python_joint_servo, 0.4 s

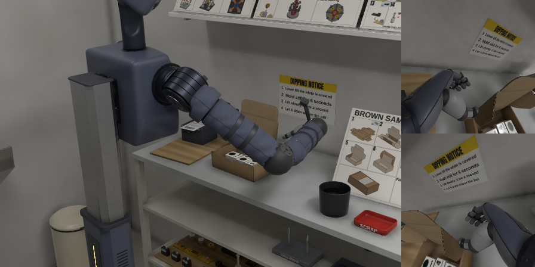R joints 35 39 -39 79 96 -44 23, 609 -144 146, -13 86 -49, 99 7 -14, 44, tips 15 17 124, 21 76 125, 4 76 125, -13 77 121, -28 79 109. L joints 87 51 -125 92 61 10 100, 586 150 145, 0 -87 -50, -99 -7 14, 55, tips 15 -12 124, 21 -82 126, 4 -82 125, -13 -83 121, -28 -85 109. Torso joints 838. Base. Camera -806 -1396 878, 58 73 -36, 77 -63 -4
right.servo_j([0.619, 0.686, -0.680, 1.387, 1.678, -0.771, 0.394])
right.gripper.move(0.044)
right.move_thumb(0.015, 0.017, 0.124)
right.move_index(0.021, 0.076, 0.125)
right.move_middle(0.004, 0.076, 0.125)
right.move_ring(-0.013, 0.077, 0.121)
right.move_little(-0.028, 0.079, 0.109)
left.servo_j([1.514, 0.888, -2.189, 1.602, 1.072, 0.173, 1.740])
left.gripper.move(0.055)
left.move_thumb(0.015, -0.012, 0.124)
left.move_index(0.021, -0.082, 0.126)
left.move_middle(0.004, -0.082, 0.125)
left.move_ring(-0.013, -0.083, 0.121)
left.move_little(-0.028, -0.085, 0.109)
torso.move(0.838)
base.move(0.000, 0.000, 0.000)

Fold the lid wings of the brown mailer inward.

right.servo_j([0.594, 0.700, -0.690, 1.455, 1.638, -0.733, 0.444])
right.gripper.move(0.034)
right.move_thumb(0.015, 0.022, 0.124)
right.move_index(0.021, 0.071, 0.125)
right.move_middle(0.004, 0.072, 0.125)
right.move_ring(-0.013, 0.072, 0.121)
right.move_little(-0.028, 0.073, 0.109)
left.servo_j([1.378, 0.930, -1.991, 1.658, 1.111, 0.067, 1.606])
left.gripper.move(0.040)
left.move_thumb(0.016, -0.026, 0.123)
left.move_index(0.021, -0.073, 0.125)
left.move_middle(0.004, -0.078, 0.125)
left.move_ring(-0.013, -0.075, 0.121)
left.move_little(-0.028, -0.077, 0.109)
